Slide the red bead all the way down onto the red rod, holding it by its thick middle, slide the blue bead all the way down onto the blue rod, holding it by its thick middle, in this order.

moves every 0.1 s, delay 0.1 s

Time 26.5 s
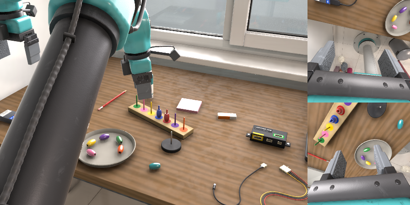C529 R492601452509600502517500401060 L408574451500600501592500461094

R500501500499500500500
hold
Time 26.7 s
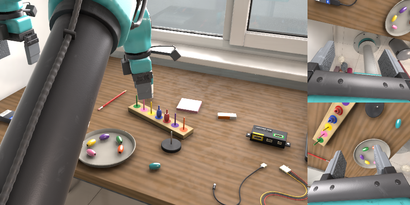C529 R492600451509600502517500401060 L408574451500600501592500461094

hold
hold
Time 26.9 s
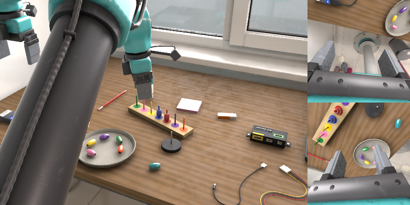C529 R492600451509600501517500401060 L408574451500600501592500461094

hold
hold
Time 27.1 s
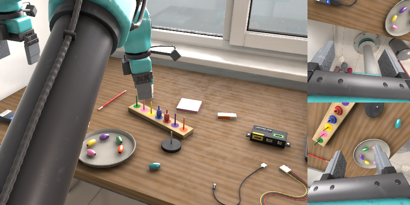C529 R492600451509600501517500401060 L408574451500600501592500461094

hold
hold
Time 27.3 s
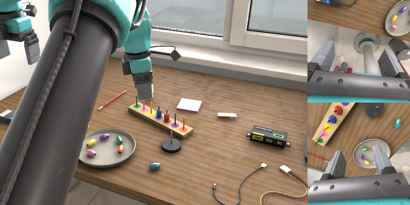C529 R492600451509600501517500401060 L408574451500600501592500461094

hold
hold
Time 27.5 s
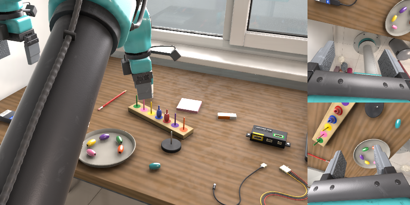C529 R492600451509600501517500401060 L408574451500600501592500461094

done
